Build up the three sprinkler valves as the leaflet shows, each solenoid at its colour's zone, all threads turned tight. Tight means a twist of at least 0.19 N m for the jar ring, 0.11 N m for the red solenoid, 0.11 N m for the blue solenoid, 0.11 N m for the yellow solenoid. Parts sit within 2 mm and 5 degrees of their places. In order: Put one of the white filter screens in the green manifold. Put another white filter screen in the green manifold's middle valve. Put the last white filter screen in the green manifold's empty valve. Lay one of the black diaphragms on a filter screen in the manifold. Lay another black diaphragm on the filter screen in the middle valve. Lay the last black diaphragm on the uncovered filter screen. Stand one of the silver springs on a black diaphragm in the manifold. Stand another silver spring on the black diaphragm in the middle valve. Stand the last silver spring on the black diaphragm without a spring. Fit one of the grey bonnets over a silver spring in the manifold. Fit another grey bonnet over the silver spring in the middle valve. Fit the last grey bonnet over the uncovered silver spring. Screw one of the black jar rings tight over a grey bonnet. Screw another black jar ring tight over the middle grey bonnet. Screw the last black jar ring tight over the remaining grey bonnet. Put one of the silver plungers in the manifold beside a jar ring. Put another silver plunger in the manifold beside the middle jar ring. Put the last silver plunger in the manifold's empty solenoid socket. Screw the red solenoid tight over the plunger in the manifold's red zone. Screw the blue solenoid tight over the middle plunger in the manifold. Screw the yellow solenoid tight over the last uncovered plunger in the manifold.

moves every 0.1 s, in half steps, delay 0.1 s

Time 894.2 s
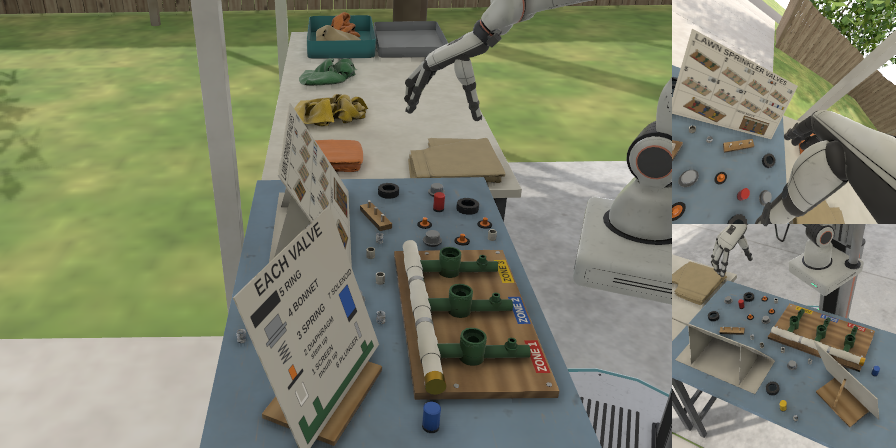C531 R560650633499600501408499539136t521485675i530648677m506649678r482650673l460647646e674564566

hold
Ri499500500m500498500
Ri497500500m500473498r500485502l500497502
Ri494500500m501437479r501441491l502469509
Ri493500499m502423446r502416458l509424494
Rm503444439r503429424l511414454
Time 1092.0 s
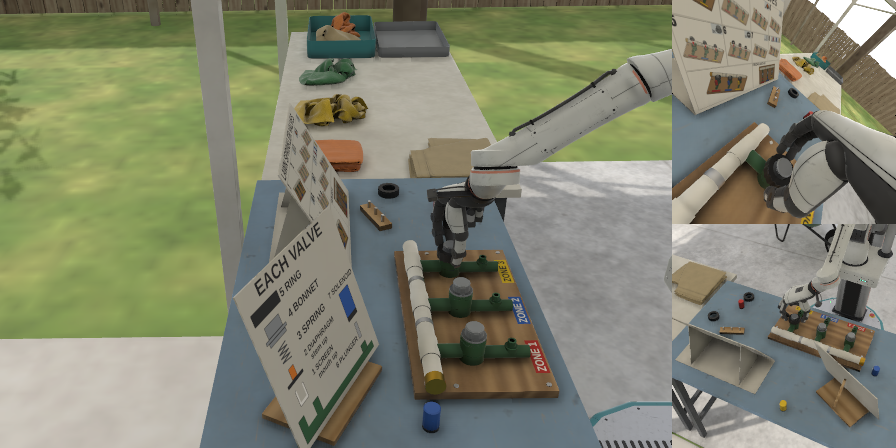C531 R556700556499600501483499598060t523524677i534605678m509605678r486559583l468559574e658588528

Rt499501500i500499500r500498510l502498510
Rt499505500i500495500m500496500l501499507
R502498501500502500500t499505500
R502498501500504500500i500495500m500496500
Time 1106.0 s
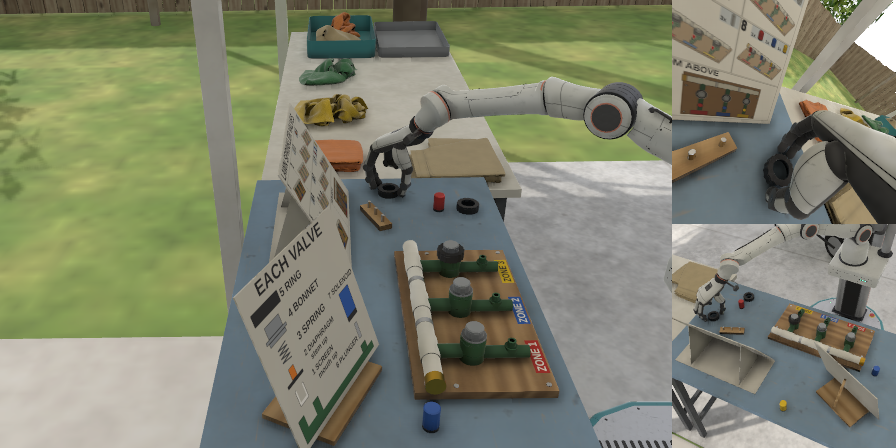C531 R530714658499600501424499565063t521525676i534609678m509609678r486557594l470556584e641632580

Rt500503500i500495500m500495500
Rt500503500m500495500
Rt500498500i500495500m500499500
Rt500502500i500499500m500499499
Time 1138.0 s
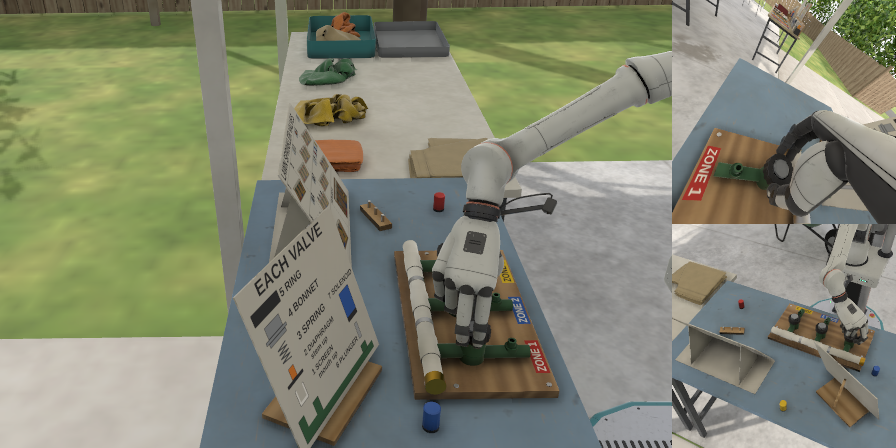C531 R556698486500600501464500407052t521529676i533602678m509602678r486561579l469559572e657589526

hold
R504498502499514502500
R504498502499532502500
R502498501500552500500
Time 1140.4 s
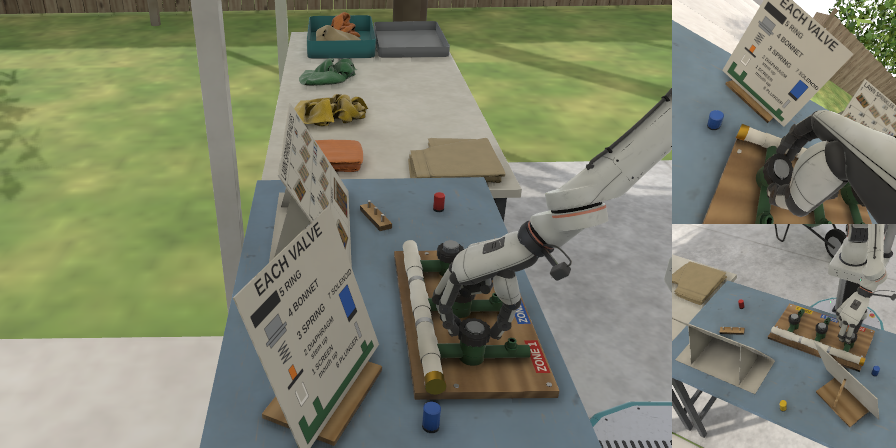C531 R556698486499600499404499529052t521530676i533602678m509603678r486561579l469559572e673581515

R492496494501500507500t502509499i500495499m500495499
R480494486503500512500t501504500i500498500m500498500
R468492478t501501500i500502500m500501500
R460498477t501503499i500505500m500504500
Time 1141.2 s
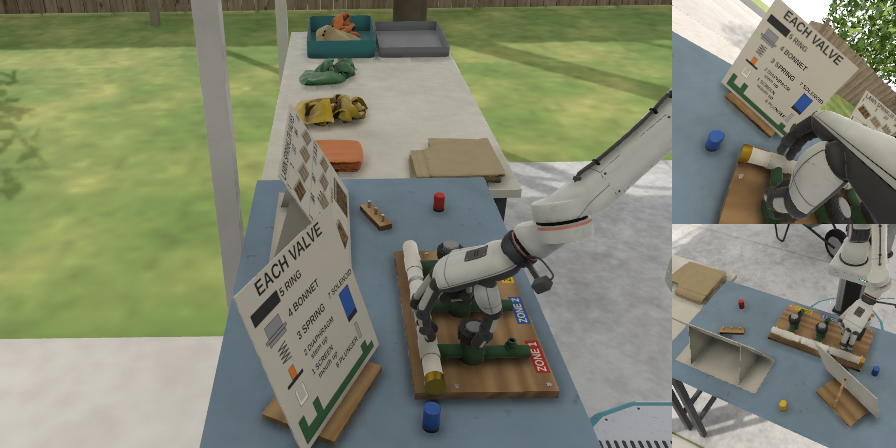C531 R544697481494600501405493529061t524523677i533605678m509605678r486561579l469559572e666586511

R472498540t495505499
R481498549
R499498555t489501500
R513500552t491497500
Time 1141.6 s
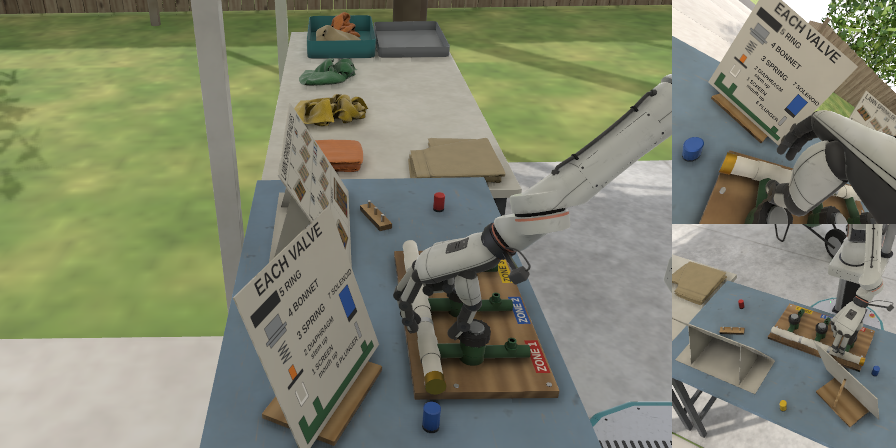C531 R538697488493600501405493529051t524533675i533605678m509605678r486561579l469559572e662587513

R528500544t493494501
R539502534t496492501r501500500l499500500
R546502519t498491501
R549502508t501491501
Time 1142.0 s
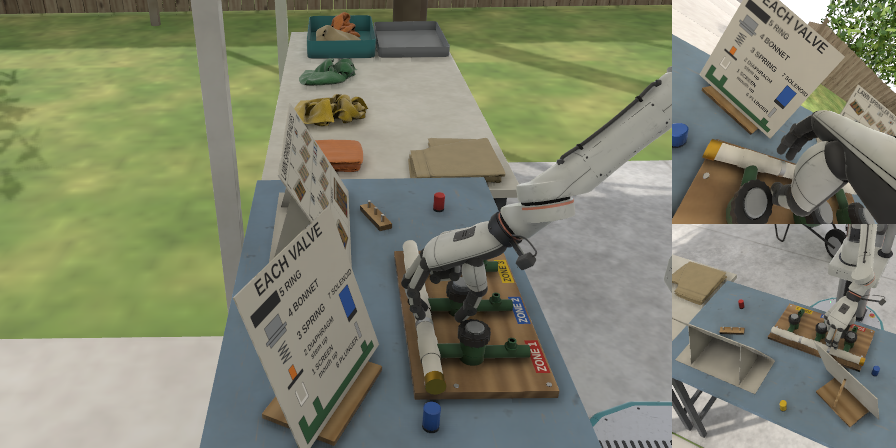C531 R544697496493600501405493529053t516531675i533605678m509605678r487561579l468559572e666584517

R546502491t503492501r499500500l501500500
R542502478t504493501
R530500465t506495501
R520500458t507497501
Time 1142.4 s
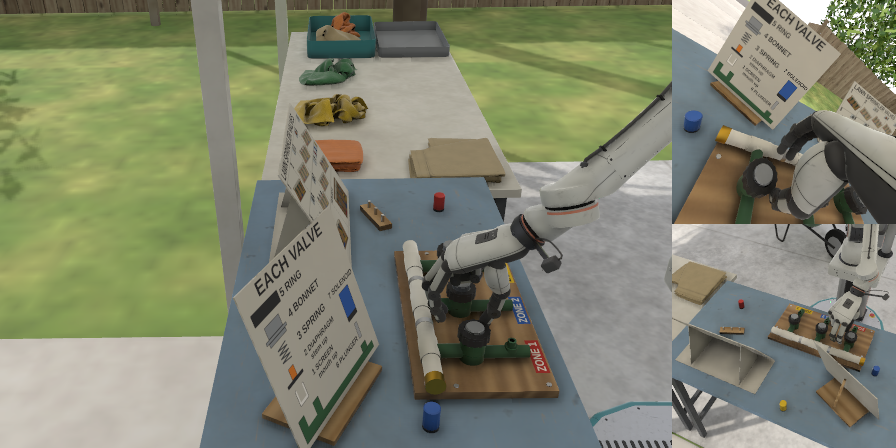C531 R553698493492600501405492529060t515524676i533605678m509605678r486561579l468559572e673581518

R505500456t508500501
R491500458t507504500
R478498463t506506500
R467498471t504508500
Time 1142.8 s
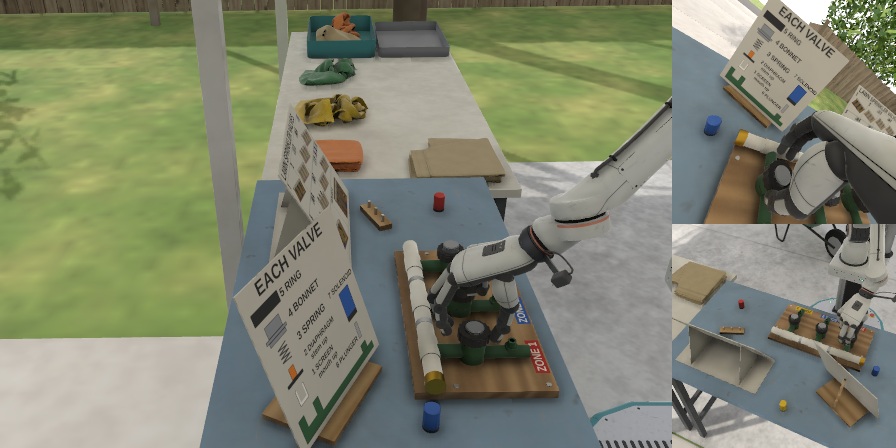C531 R553698484493600502404493529065t521519677i533605678m509605678r486561579l468559572e672582514

R459498483t502509499
R457498497t500510499
R457498515t498509499
R460498528t496508499
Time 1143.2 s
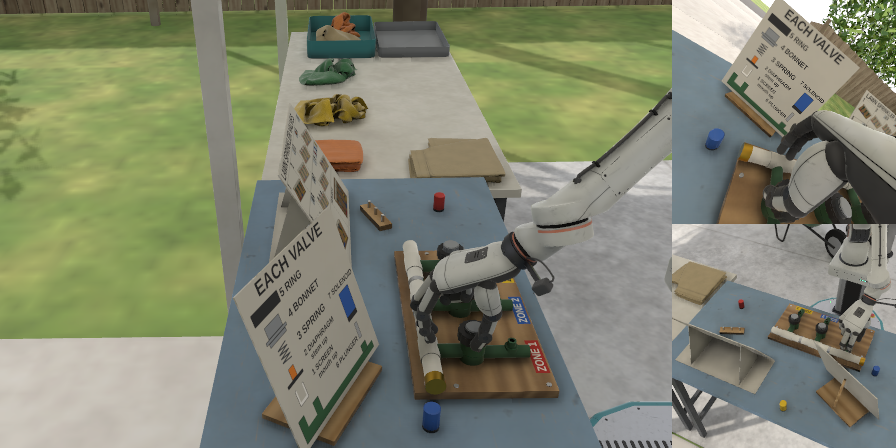C531 R544698481493600502405493529058t526526677i533605678m509605678r486561579l468559572e665586511

R471498539t495506499
R482498547t493503499
R498498552t492499500
R512498550t493496500
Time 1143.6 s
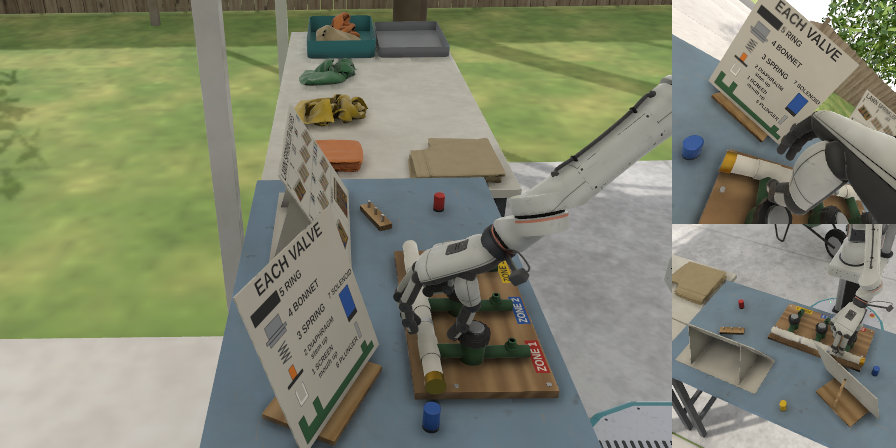C531 R538698488493600501405493529050t523534675i533605678m509605678r486561579l468559572e662588513

R528500544t494494501
R539500534t496493501
R546500519t497490501
R548500505t500490501
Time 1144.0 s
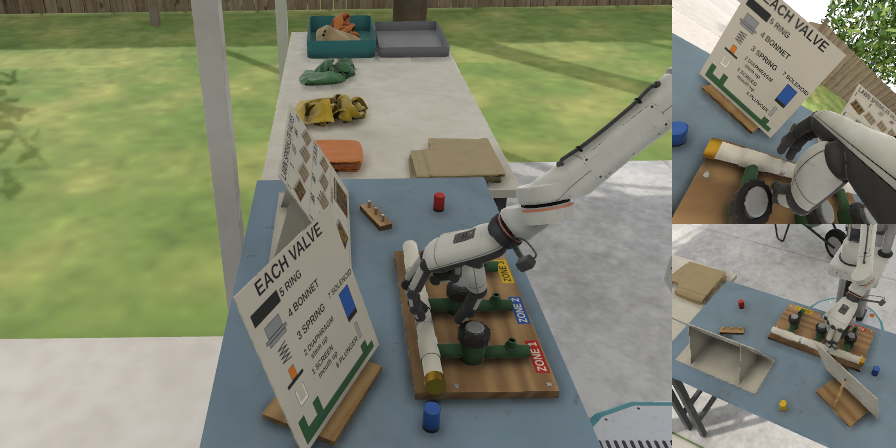C531 R544698496493600501405492529051t517533675i533605678m509605678r486561579l468559572e666584517

R547500489t502490501
R540500477t504491501
R530500465t506494501
R520502458t507497501
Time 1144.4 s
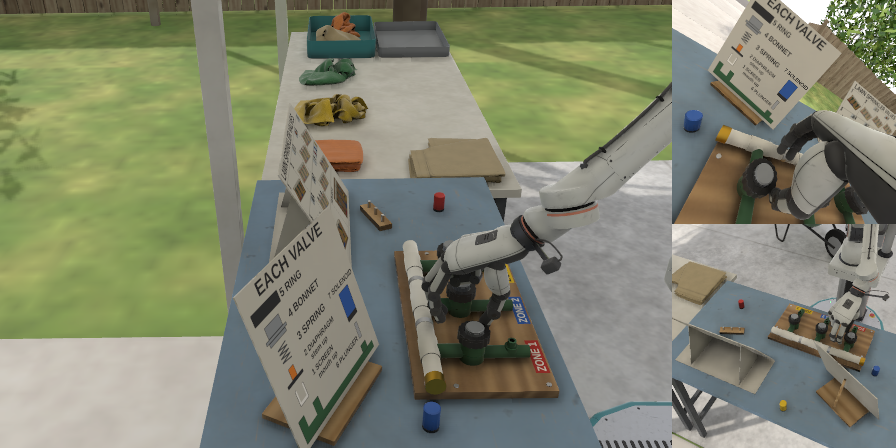C531 R553698493492600501405492529061t515523676i533605678m509605678r486561579l468559572e672581517

R505500456t508500501
R491500458t507503500
R478500463t506506500
R469500472t504508499
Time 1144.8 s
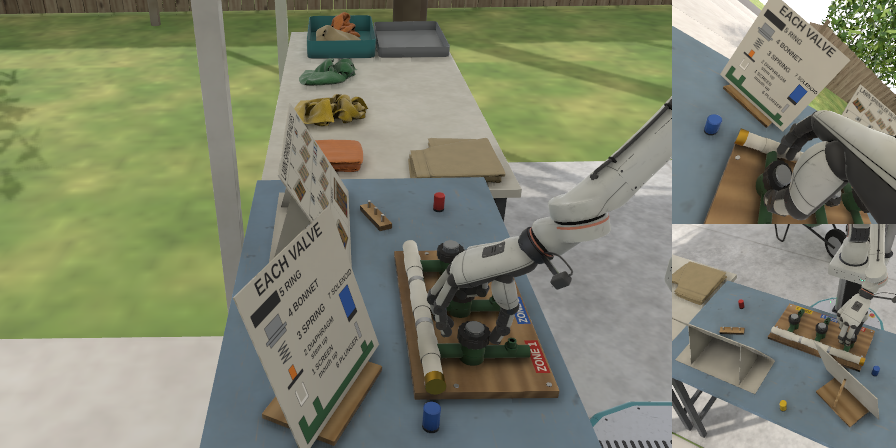C531 R553699484493600502404493529065t522519677i533605678m509605678r486561579l468559572e672582514

R459498483t502509499
R455498497t499509499
R456498514t498509499
R460498528t496508499
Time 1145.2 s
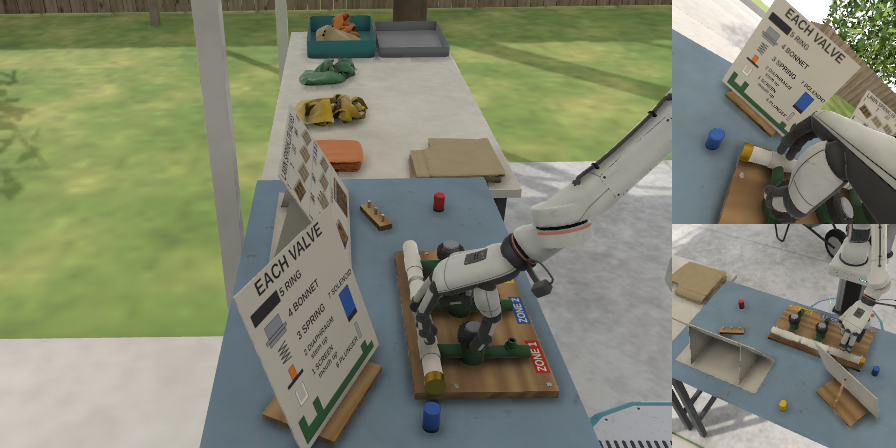C531 R545699480493600502405493529060t526524676i533605678m509605678r486561579l468559572e665586511

R472498540t495506500
R484498548t493503500
R498498552t492499500
R512498550t493496500
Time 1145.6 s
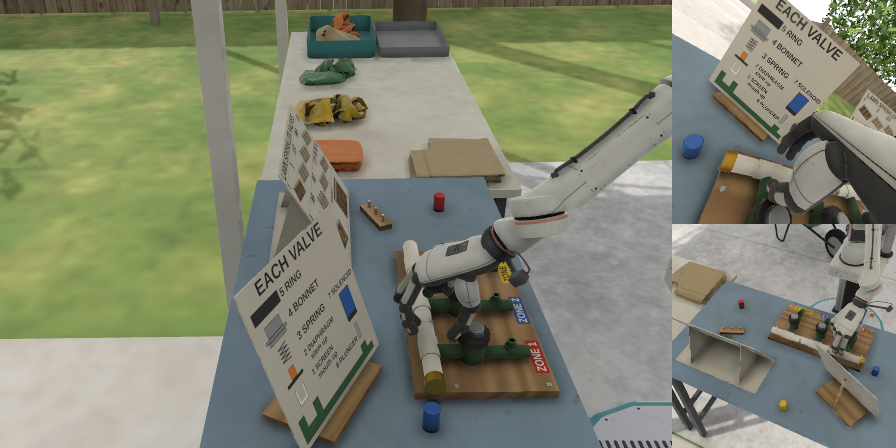C531 R538699489493600501405493529050t523534676i533605678m509605678r486561579l468559572e661588513

R529500542t495494500
R539500534t496492501
R544500519t498489501
R548500505t500489501
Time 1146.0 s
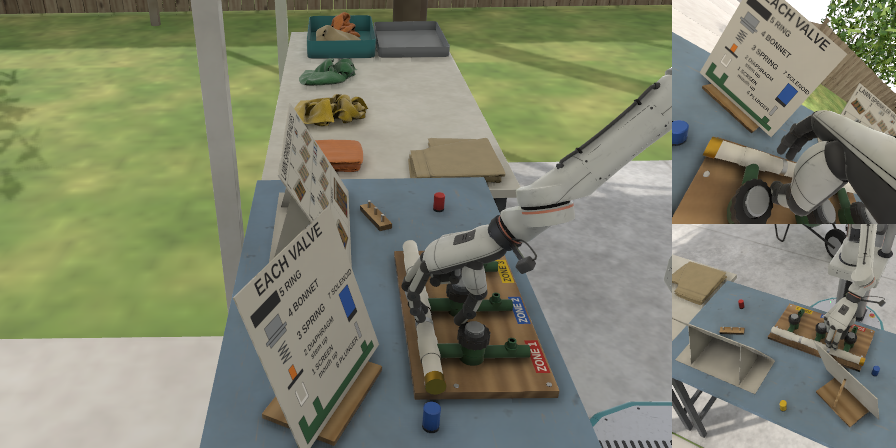C531 R544699496493600501405493529051t517533675i533605678m509605678r486561579l468559572e666584517

R547500489t502490501
R542500478t504491501
R532500464t506492501
R520500458t507496501
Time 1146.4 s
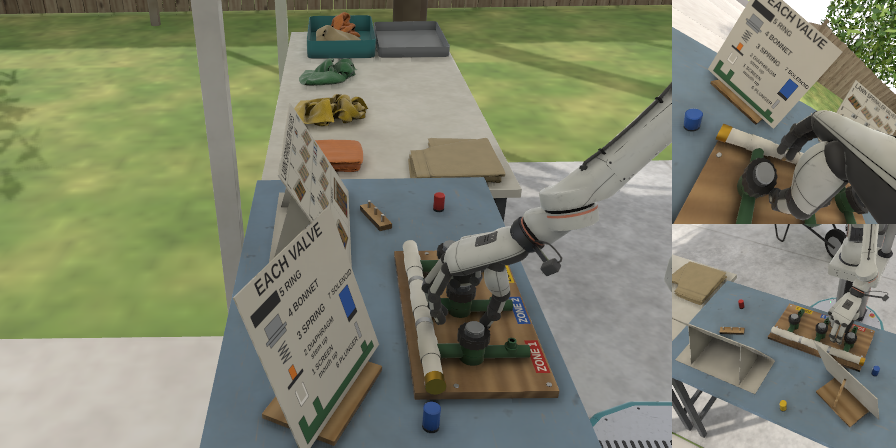C531 R553699494492600501405492529061t516523676i533605678m509605678r486561579l468559572e672581517

R515502463497500492500t507500501
R514502471497500488500t506503500
R509502486498500490500t502505500r500499502l501499502
Rt499505499r500496505l502496504
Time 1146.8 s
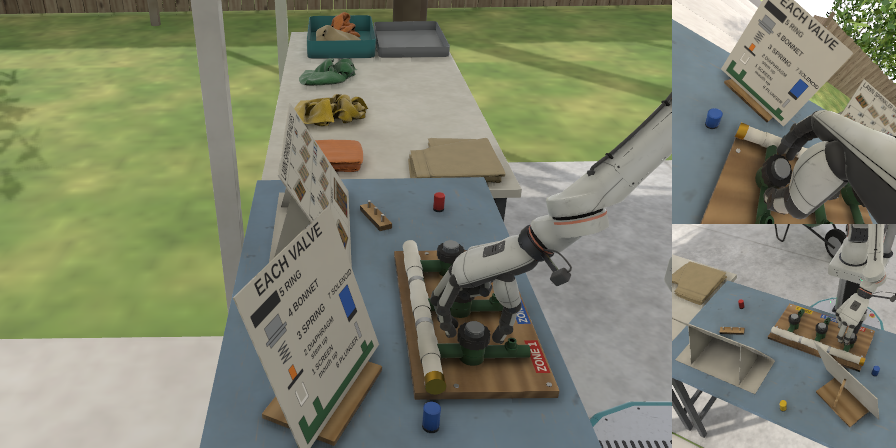C531 R556700486498600500404498529062t523522677i533605678m509605678r486561579l468559572e672582515

R504498502t498504500r500497509l500499506
Rr500499506l500499504
Rr500499503l501499507
Rr500500503l501499506
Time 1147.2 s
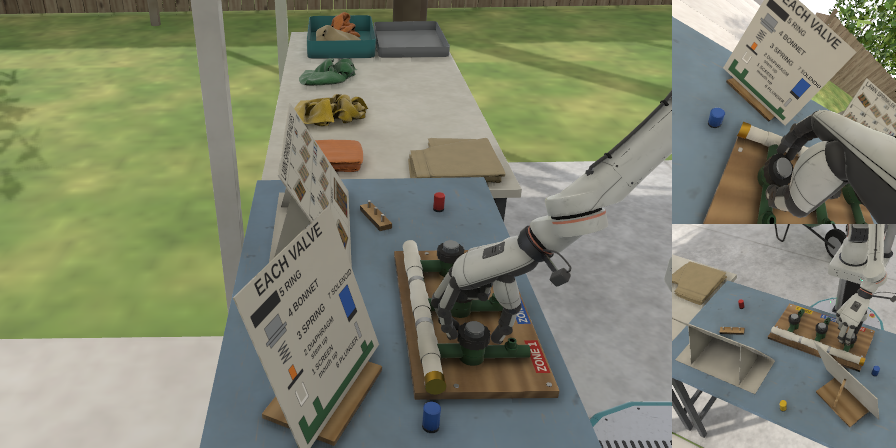C531 R556700486499600500404499529057t521527677i533605678m509605678r486558587l469557578e672582515

R501498503500502500500t500505500i500496500m500496500r500499507l501499506
hold
R502498501500502500500t500501500i500496500m500496500
R504496502500504500500t500503500i500499500m500499500
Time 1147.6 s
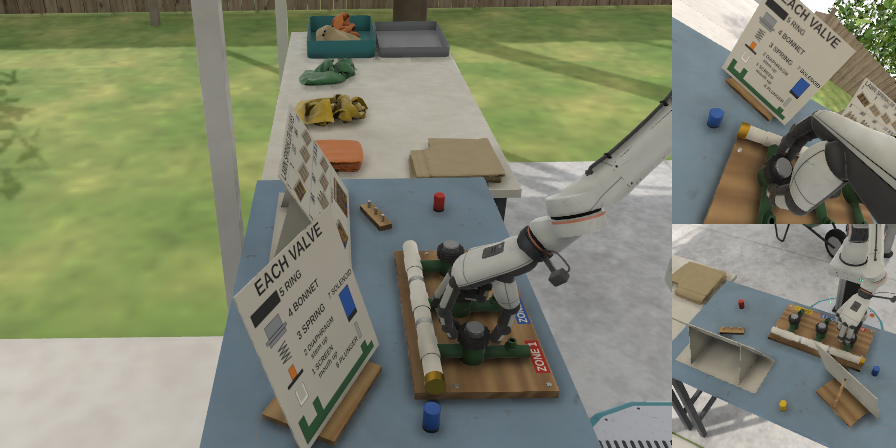C531 R556700486499600500404499530054t521528677i534603678m509603678r486557594l470555585e671582515

R504498502498510499500t501509499i500497500m500497499r500501497l500501497
R504498502498520499500t501516497i499494499m500494498r500500496l501501496
R501498503500538500500t502516497i499493499m500493498r500500496
R501498503500558500500t503517497i499491499m499490498r500500496l501501496
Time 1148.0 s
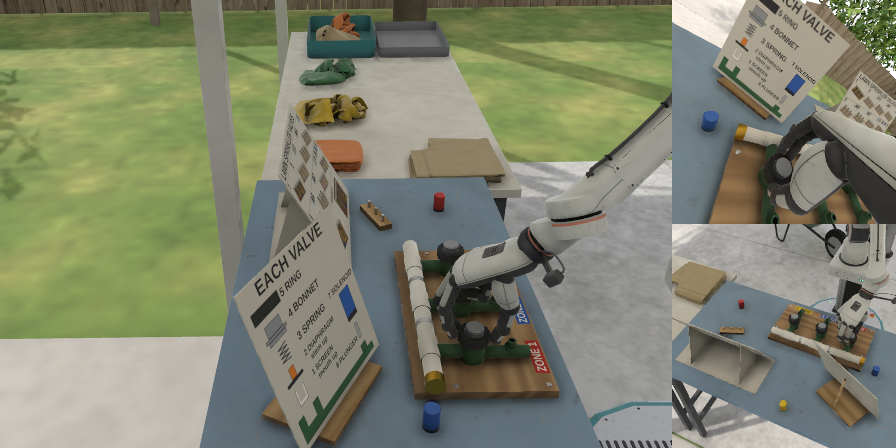C531 R556700486499600499409499540052t520530677i534603678m509604678r486557591l470556582e671582514

R501498503500574500500r500500496
R501498503503584499500t505516497r499500496l501501497
R502498501503586499500t507517497i498493498m500492498r499501496l500501497
R502500501501584498500
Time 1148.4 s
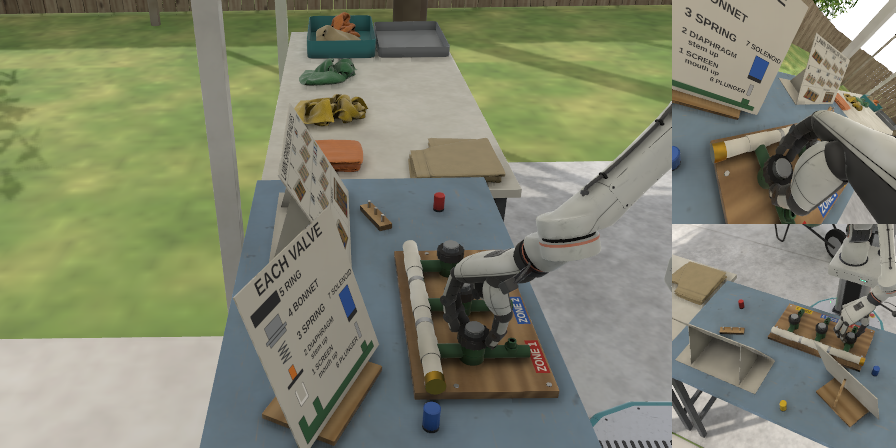C531 R556699486498600499444499583050t517531676i535601678m509602678r486557586l470557578e663588507

R504500502501572498500t509516497r500501496l500501497
R500502500501552498500
R500506500501532498500t511514498r500501497l500501497
hold
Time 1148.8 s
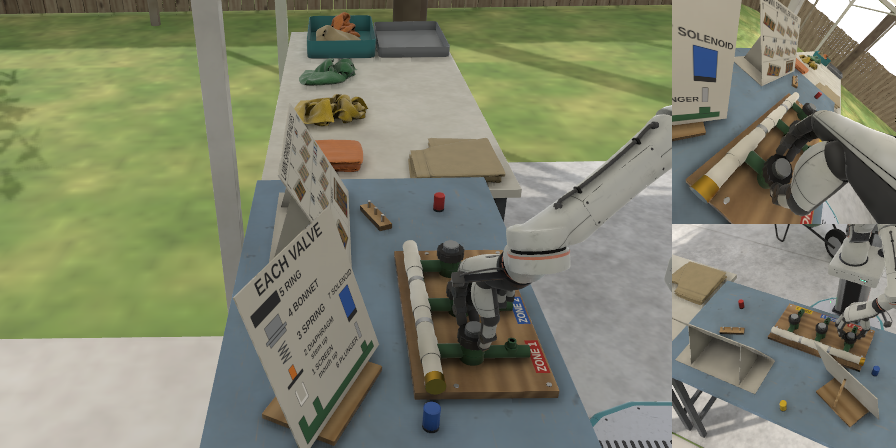C531 R556699486498600500487500599048t516532676i534601678m509602678r486558582l469558574e653598500

Rt512515498i498493499r500502498l500501498
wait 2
Rt506508499i499496499m500496499
Rt499500500i500499500m500499500r500499501l500500501
Rt500499500i500501500m500501500
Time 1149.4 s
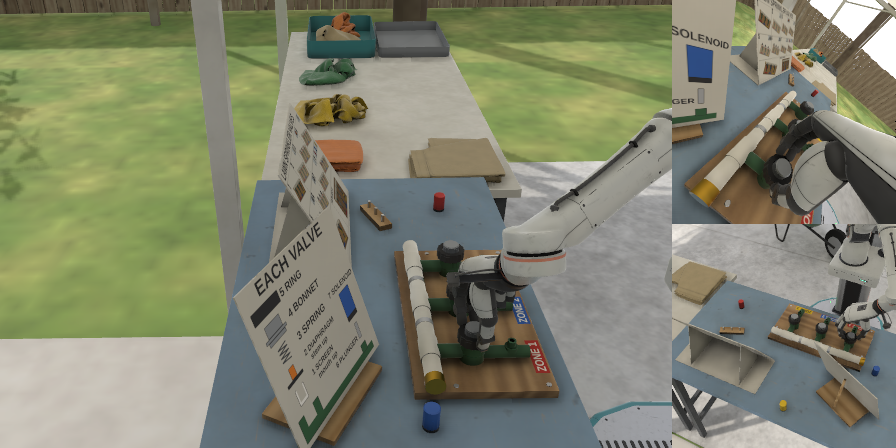C531 R556699486498600501488499599049t517532676i534601678m509603678r486560580l469560572e651600499

Rt500498500i500502500m500502500
Rt501498500i500503500m500502500
R503502504t501498500i500503500m500502500
Rt503494500i499506500m500505500r500499503l501498503
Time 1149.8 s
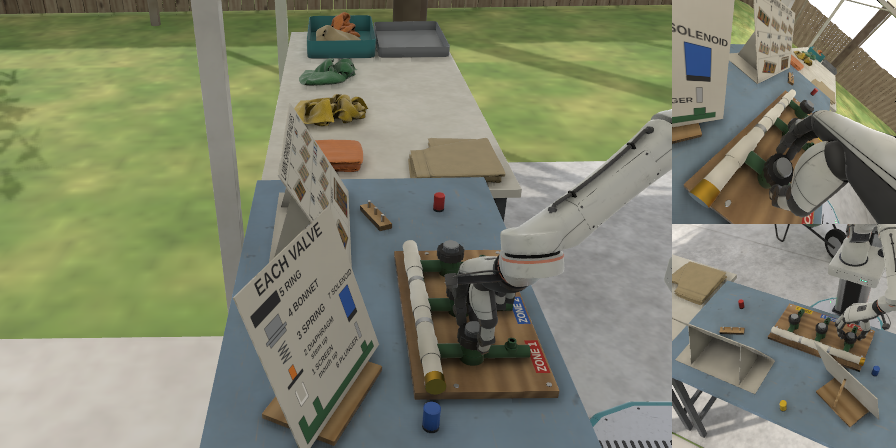C531 R556700486498600501490499599054t516529676i535604678m509605678r486559581l468560573e651600499

Rt504495500r500499505
Ri499502500l501497508
Rm500500499r500499508l500499505
Rt501500501m500499500l500500504
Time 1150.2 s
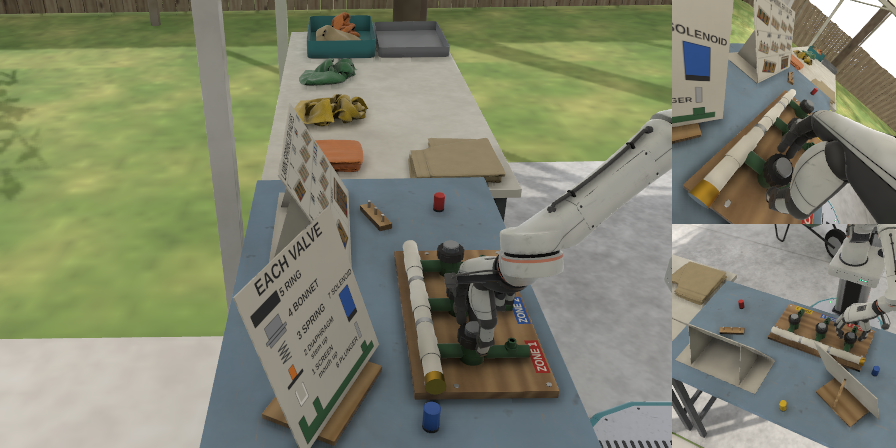C531 R556700486498600500490500599064t520524676i534609678m509610678r486558586l469556579e651600499

Rr499500506l501500502
Rt501500500r499500503l501500502
Rl500500502
Rr500500501l500499502
hold
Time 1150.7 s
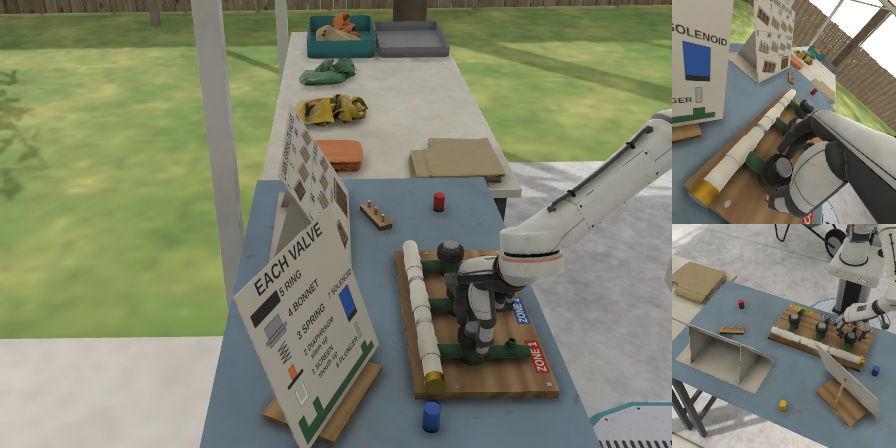C531 R556700486498600500490500599064t521524676i534609678m509609678r486557593l469557583e651600499

hold
Rl501500501
R501498503
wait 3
R503482504
R503466504
R502460501
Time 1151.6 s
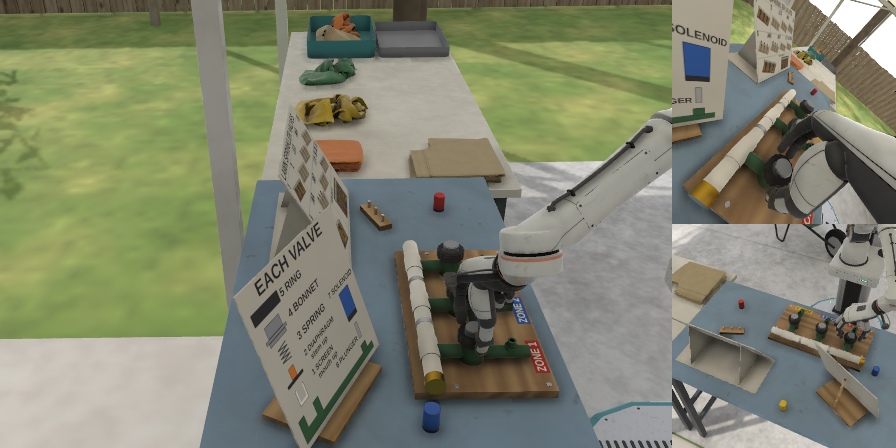C531 R556699486498600500490500599064t521524676i534609678m509609678r486557594l470556585e651600500

R502468501
R502482501
hold
hold
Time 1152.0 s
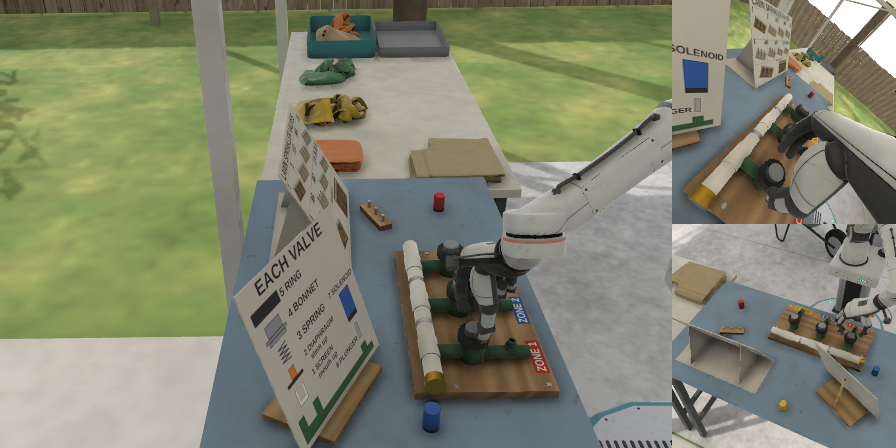C531 R556692486498600500490500599064t521524676i534609678m509609678r486557594l470556585e653598500

Ri500501500
Rt500496501i499506502m499494497
Rt500484502i496518503m498475483
Rt500475502i491530501m498457456
Rt501471499i491527498m500462443
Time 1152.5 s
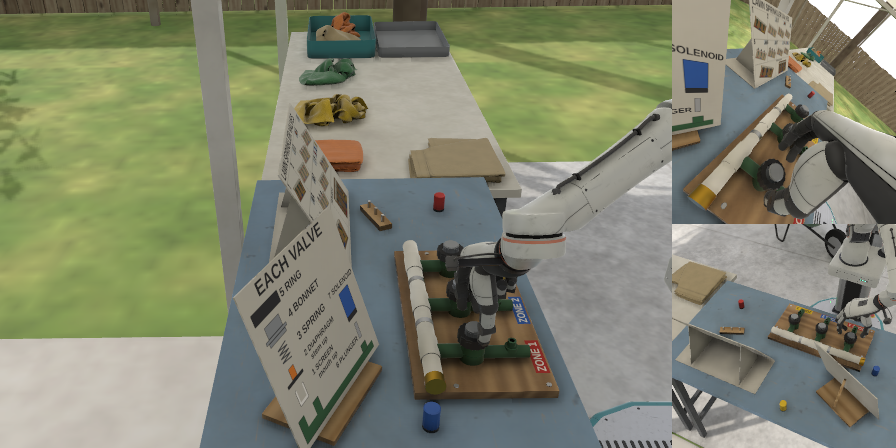C531 R556692486498600500490500599072t521514678i531622681m508591667r486557594l470556585e653598500

Rt500476497i492520496m501480453
Rm501495472
Rt500493498i498505498m501499488
Rm501500494
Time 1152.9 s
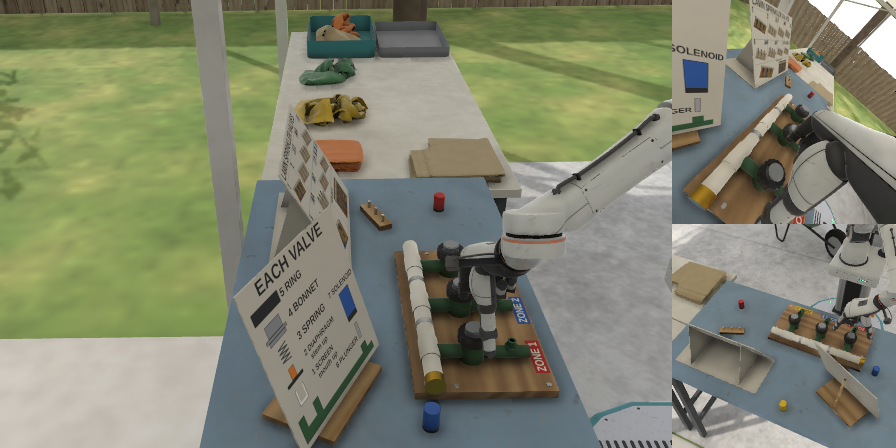C531 R556692486498600500490500599097t521485676i522647677m508561609r486557594l470556585e653598500

hold
R503496504t500506502i500498501
R503484504t500512502i500492501
R500468504t500516501i500488500
R499448513501496498500i500488500
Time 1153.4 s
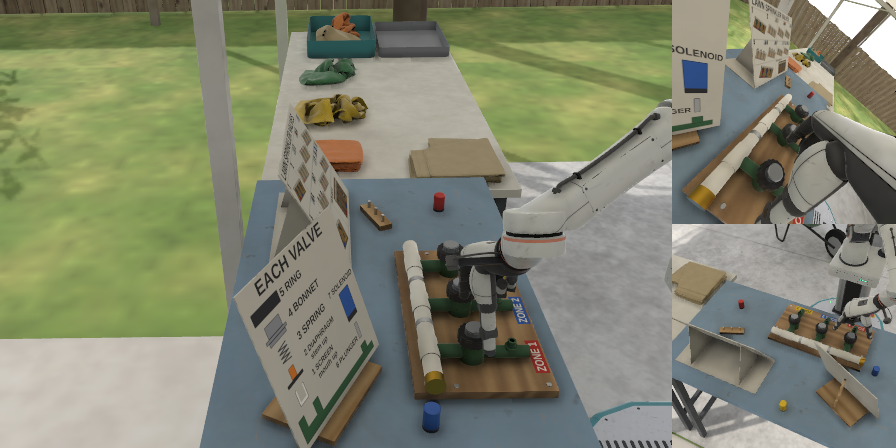C531 R556691486498600500490500599091t521490677i522642678m509561606r486557594l470556585e653598501

R496434522501492498500t500509499i500490499
R490432540502484496500t500510500i500488500
R486440558503478495500t500514500i500487500
R481458573503472495500t500513500i500486499
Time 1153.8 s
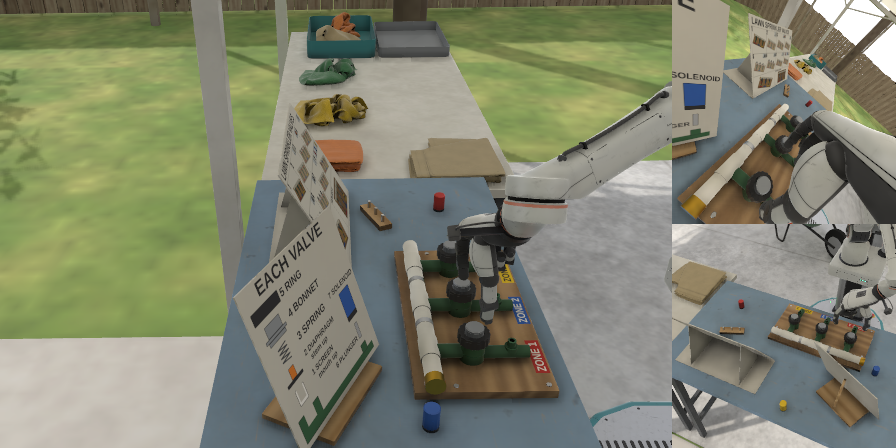C531 R555678491500600501483499599068t521505676i522626678m509561606r486557594l470556585e656594504

R480470581503466493500t500511500i500487492
R479480587505464494500t500509496i500488485
R477488586506464496500t500509489i502488481
R476494588506464496500t501510483i502490487
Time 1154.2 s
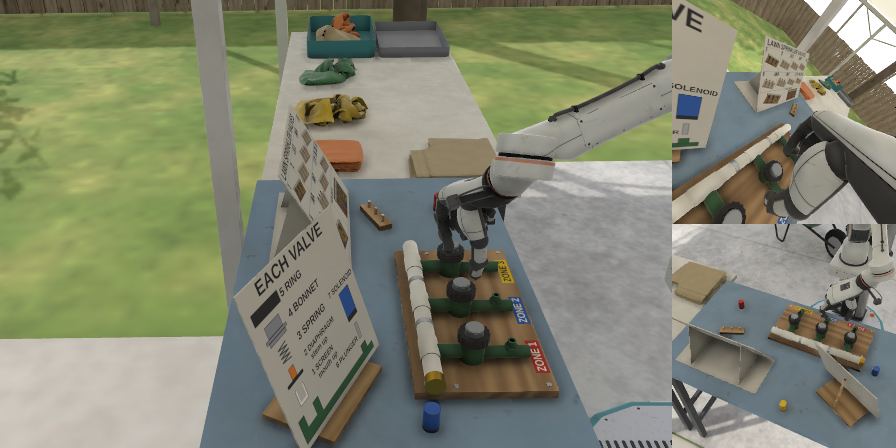C531 R550672508505600504460498592043t521520676i522607670m509561606r486557594l470556585e660589512

R478496589506464496500t501506486i502490494
R478498589506462496500t501504490i501491499
R479500587508462497500t501507494i500494500
R479502587507464499500t501511496i500495500
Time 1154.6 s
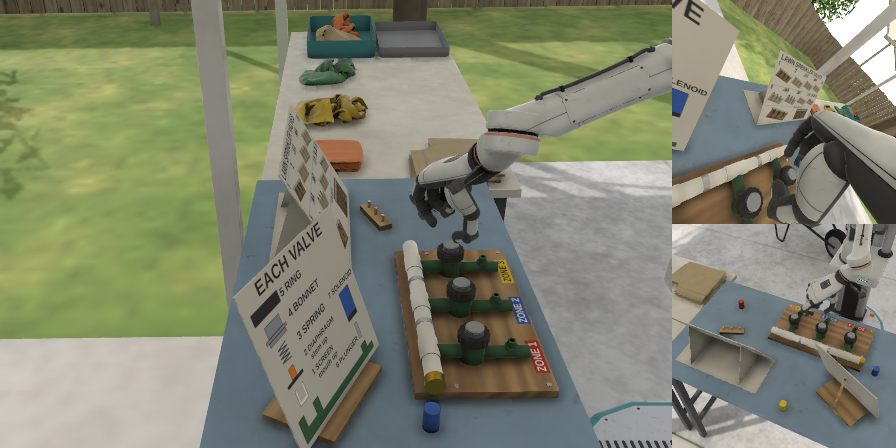C531 R545671527508599511436497577026t523530658i524594657m509561606r486557594l470556585e664585520

R479504587507464499500t501510498i500496500
R478504589507464499500t501507499
R479504587508464502500t500502500
R479504587508464502500t500501500
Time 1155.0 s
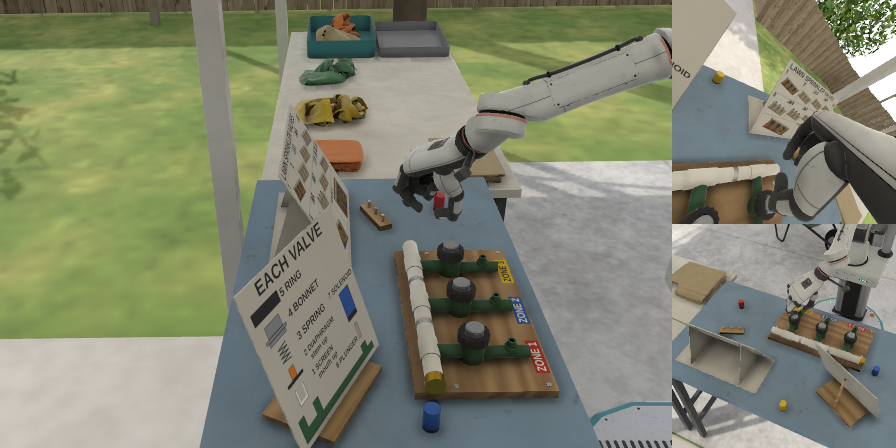C531 R540672547508598519417496556012t524541655i525589657m509561605r486557594l470556585e665584527

R481506586508464502500t500502500
R479506587508464502500t500499500i500499499
R480506585507464503500t501502499i501496498m500501498r500500498l500500499
R481508582507466503500t501500500i500499500m499501500r500500501l501500500
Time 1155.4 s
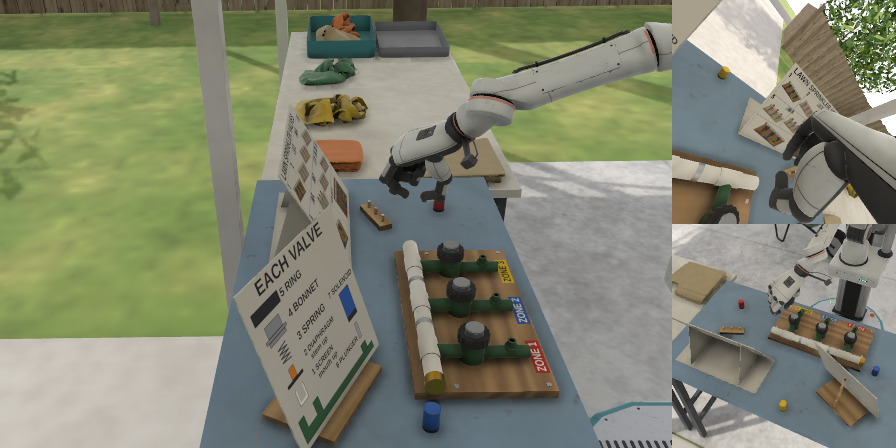C531 R535673566503596527405494531010t524543655i525588657m509561605r486557594l470556585e665584534

R485508575505470503500t500503499i500498499m500500499r500500499l500500499
R485508564505474504500t500502501i500502501m500500501r500500501l500500501
R488508558505476504500m500500501
R488510554505478504500
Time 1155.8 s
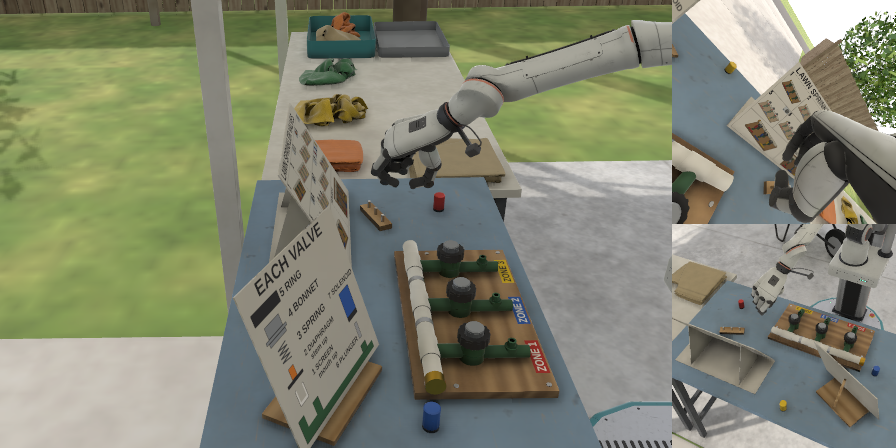C531 R531675582495595531401493507008t524545654i525586656m509562604r486557593l470556584e663586541

R490510550503480504500
R491514547503480504500
R491512547503480504500
R491516547504480502500
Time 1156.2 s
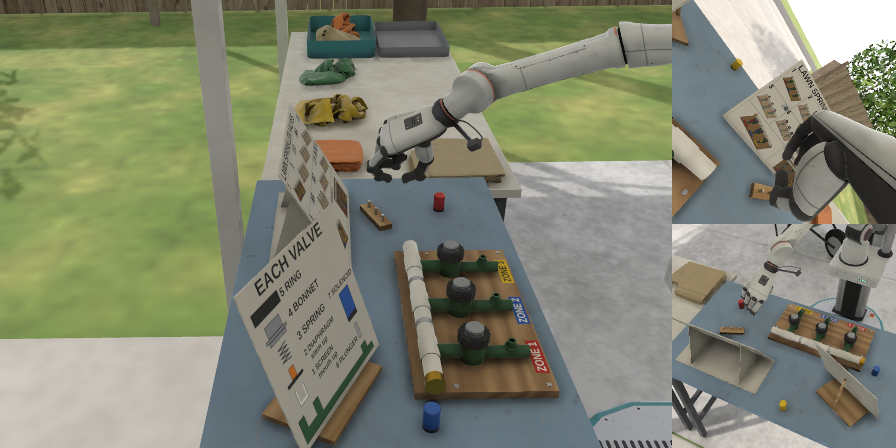C531 R528677593489594534401492491008t525545655i525588657m509562605r486557594l469556585e661588547

R489518546503480504500
R490526549503480504500
R490532550505480504500
R490548550505480504500
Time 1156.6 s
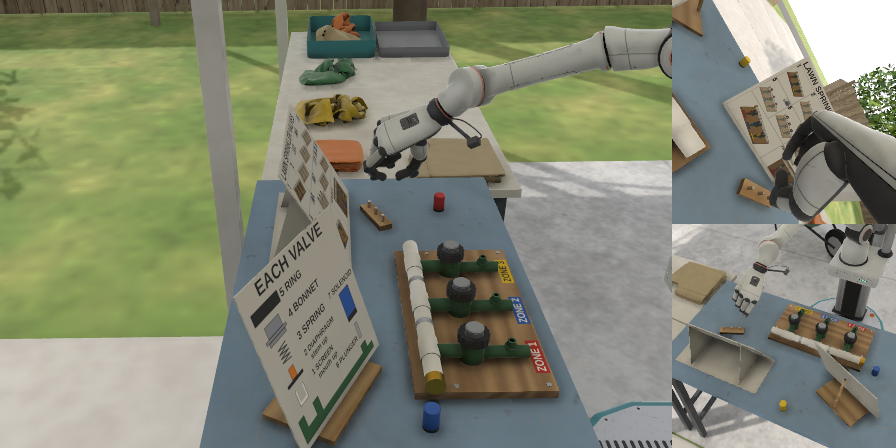C531 R525681604483592534403491476008t525545655i525588657m509562605r486557594l469556585e657593553

R490562549503480504500
R493570539503484504500
R495572524501488503500
R499566513501494503500
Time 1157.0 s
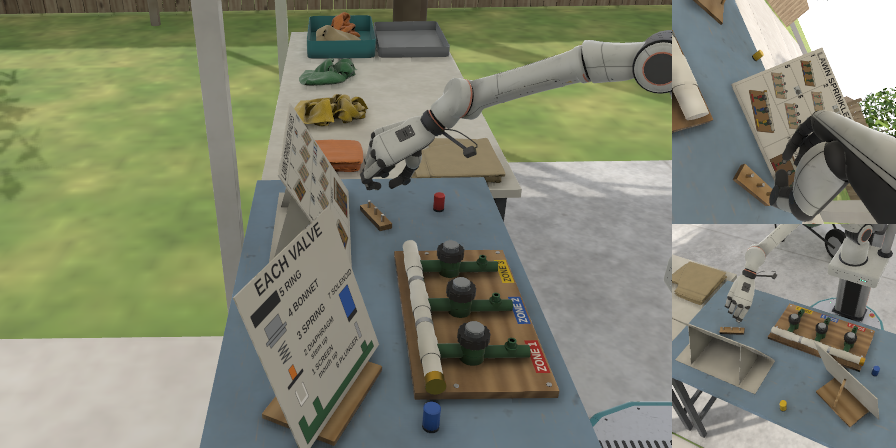C531 R522694614477591534408491462008t525545655i525588657m509562605r486557594l469556585e651602562

R500556504
R503540499
R503526499
R503510499
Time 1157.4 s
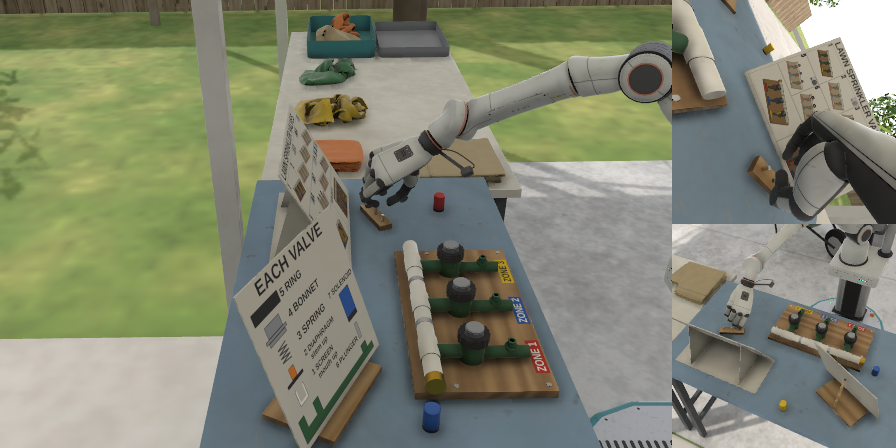C531 R522707616475591534409490460008t525545655i525588657m509562605r486557594l469556585e648607565

hold
hold
R501498498500498500500
hold
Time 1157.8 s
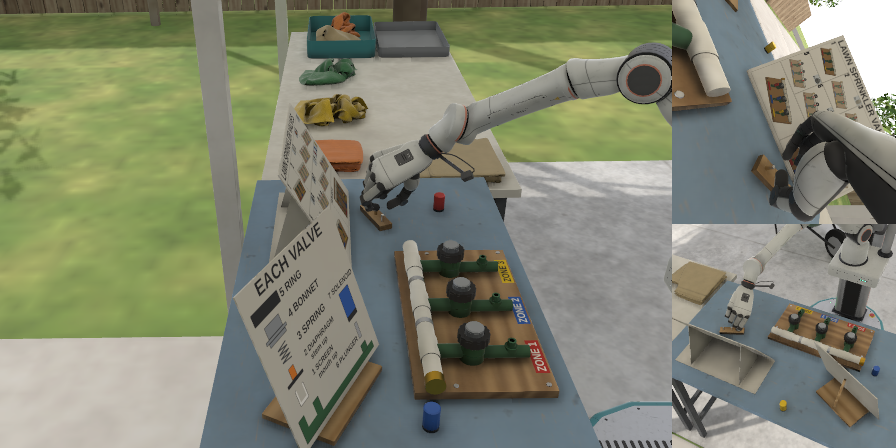C531 R522708616475591534409490459008t525545655i525588657m509562605r486557594l469556585e647608565

R502502501
R500512500
R499522502
R500524500
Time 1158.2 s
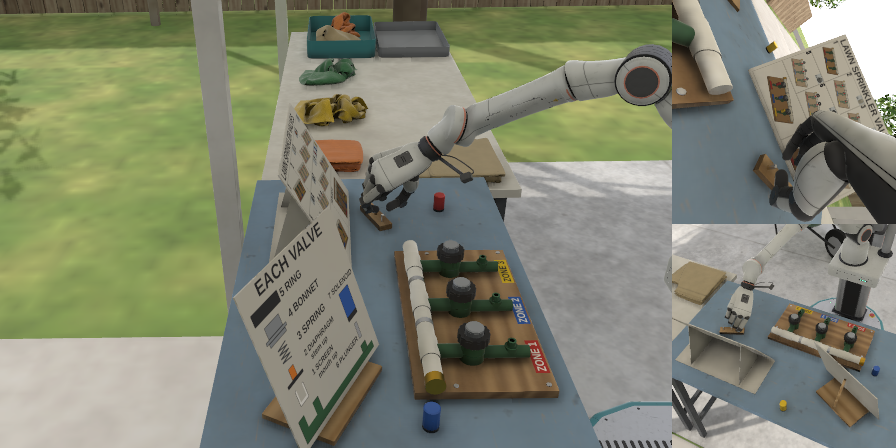C531 R522711617475591534409490459008t525545655i525588657m509562605r486557594l469556585e647609566

R501520498
R501516498
R503510499
R503502499
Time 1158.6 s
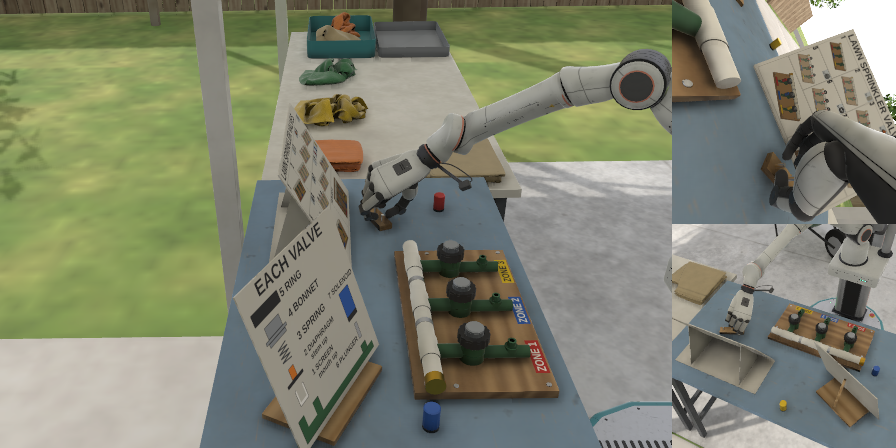C531 R521715617475591534409490459008t525545655i525588657m509562605r486557594l469556585e645611567

hold
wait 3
R502498496
hold
R502496496
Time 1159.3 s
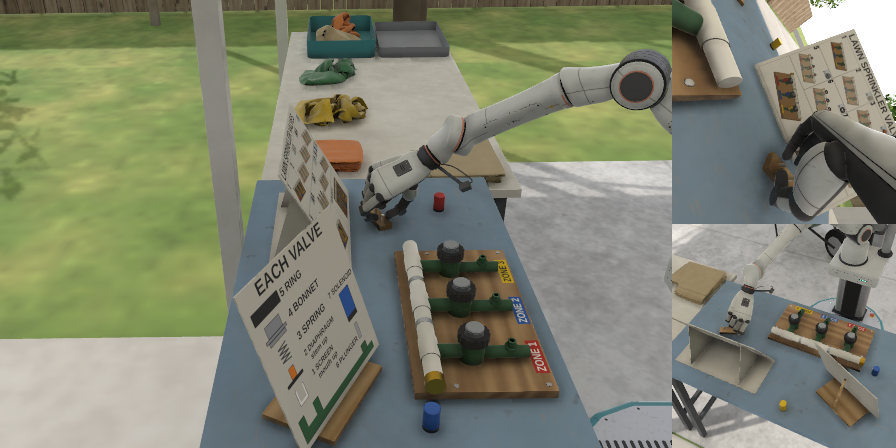C531 R521716616475591534409490459008t525545655i525588657m509562605r486557594l469556585e645611567

hold
hold
Rt500502500i500498500
Rt500505500i500495500
Ri500495500
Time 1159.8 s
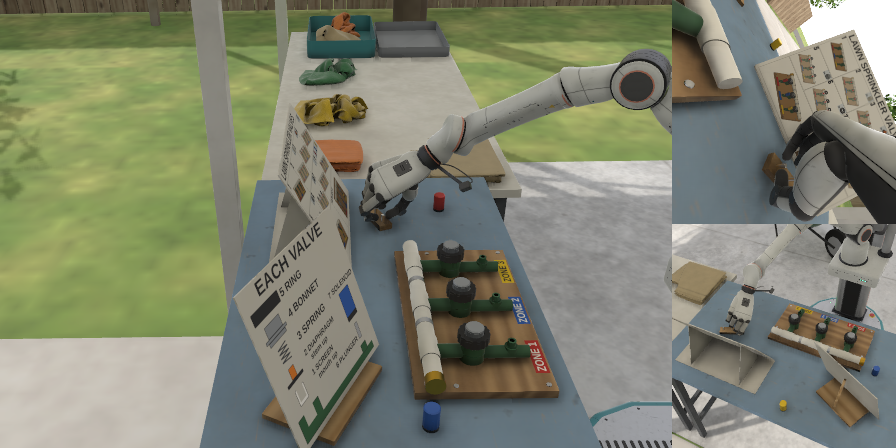C531 R521715616475591534409490459007t525546655i525587657m509562605r486557594l469556585e645611567

Rt499504500i500495500
Rt500503500i501495500
Rt500503500i501495500
Rt500503500i500494500
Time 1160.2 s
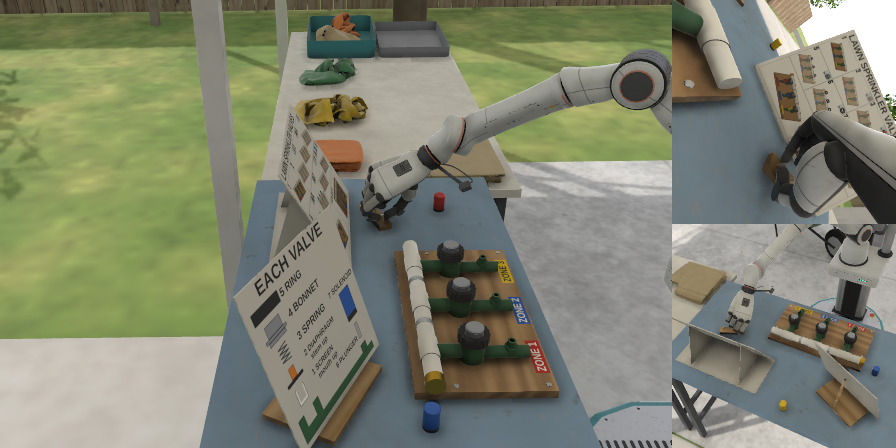C531 R521715616475591534409490459000t524551655i526581657m509562605r486557594l469556585e645611567

Rt500504500i500494500
Rt500502498i500497498r500500499l501500499
Rt501505496i501495496m500500496r500500496l501500497
Rt502509495i502492494m500499495l501501496
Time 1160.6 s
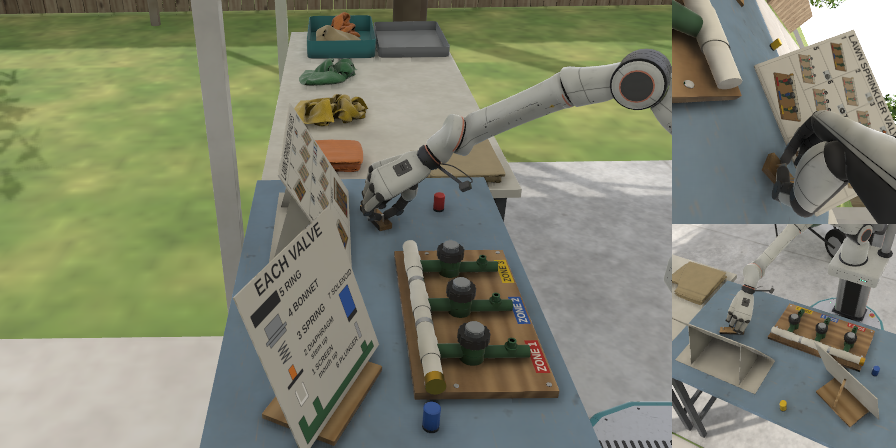C531 R521715616475591534409490459000t524553655i526578657m509562605r486557594l470556584e645611567

Rm500500495r500500496l501501496
Rt501509496i502491496m500500495r500500496l501501496
Rm500500495r500500496
Rm500500496r500501496l500501497
